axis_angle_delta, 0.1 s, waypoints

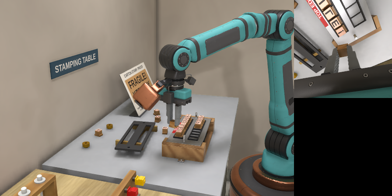R 636 402 128, 0 0 -100, -80 59 0, 20. Camera 714 1428 527, 1 -96 -29, -100 -1 -1

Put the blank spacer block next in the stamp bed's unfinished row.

position: -7.5 -6.2 -0.2; rotation: 0.00 0.00 1.00 16.3; gripper: 1.4
